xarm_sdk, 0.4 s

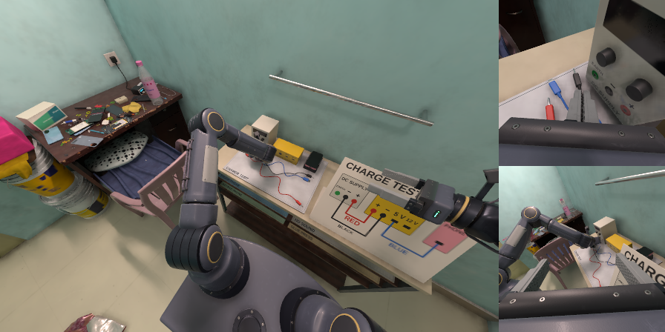R 405 -155 1074, 32 91 -27, 87 -40 -30, 110. L 630 326 743, 52 57 -64, 74 -67 0, 3. Base. Camera 38 35 1436, 54 29 -79, 47 -88 0
right.set_servo_cartesian([404.6, -155.4, 1074.2, -132.5, -66.2, 20.3])
right.set_gripper_position(850)
left.set_servo_cartesian([630.2, 325.9, 743.3, 179.9, -50.4, 47.7])
left.set_gripper_position(20)
base.move(0.0, 0.0, 0.0)

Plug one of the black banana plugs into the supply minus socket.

right.set_servo_cartesian([404.7, -155.3, 1074.2, -132.6, -66.2, 20.4])
left.set_servo_cartesian([615.4, 327.8, 745.5, 179.8, -49.9, 47.9])
left.set_gripper_position(0)
base.move(0.1, 0.1, 0.0)
